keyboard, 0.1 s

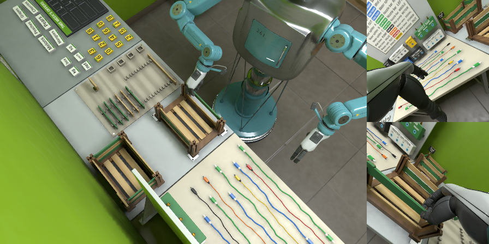R 56 1340 706, -2 100 -5, -75 -5 -66, 1, tips 15 39 124, 24 54 125, 6 55 125. L 494 1257 400, 0 100 0, 64 0 77, 96, tips 15 12 123, 21 -106 124, 4 -106 125. Base. Camera 1476, 0 92 38, 100 0 0

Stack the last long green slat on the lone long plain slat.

R> f1 x1
